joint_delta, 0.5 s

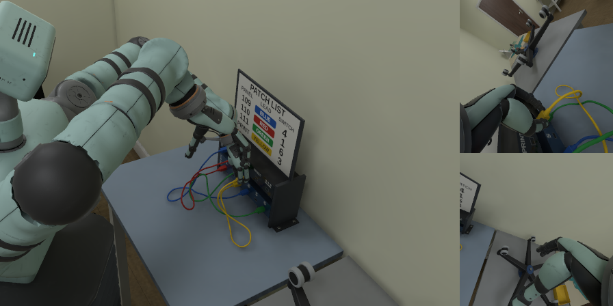R joints 139 48 -88 104 -109 98 -126, 405 -1 1309, 0 0 -100, 100 0 0, 81, tips 13 -10 103, 18 89 104, 3 90 105. L joints 57 88 -78 99 126 -33 -49, 471 377 938, 16 10 -98, -54 84 0, 10, tips 13 -26 104, 20 -48 106, 6 -48 106. Torso joints 306. Base. Camera 420 -664 1824, 1 80 -61, 100 4 8

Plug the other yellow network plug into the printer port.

R501501500501500501500500 L481459514426522493466490t501484494i498508497m499509496 B500500500
